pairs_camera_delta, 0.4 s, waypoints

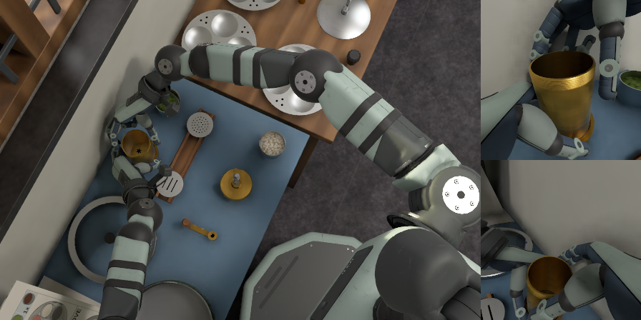R -222 -38 1226, 3 78 63, -100 5 -2, 70, tips 13 -7 104, 20 76 105, 6 77 105, -9 34 55. L -219 -14 1293, 29 -41 86, 90 42 -10, 64, tips 13 0 105, 20 -77 106, 6 -77 105, -9 -36 46. Base. Camera 1272, 1 -23 -97

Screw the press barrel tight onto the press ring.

R: position x=+1 y=+1 z=+0 rotation rx=-0.2 ry=+5.4 rz=+22.1 grip=-9 thumb thumb_x=+0 thumb_y=+1 thumb_z=+0 index index_x=+0 index_y=-8 index_z=+0 middle middle_x=+0 middle_y=-9 middle_z=+0 ring ring_x=+0 ring_y=+0 ring_z=+1 | L: position x=+0 y=+0 z=+1 rotation rx=-0.2 ry=+0.4 rz=+0.0 grip=-15 thumb thumb_x=+3 thumb_y=-40 thumb_z=-6 index index_x=-3 index_y=+19 index_z=-1 middle middle_x=+0 middle_y=+20 middle_z=-3 ring ring_x=+0 ring_y=+0 ring_z=+0 | base forward=+0 left=+0 turn_left=+0.0
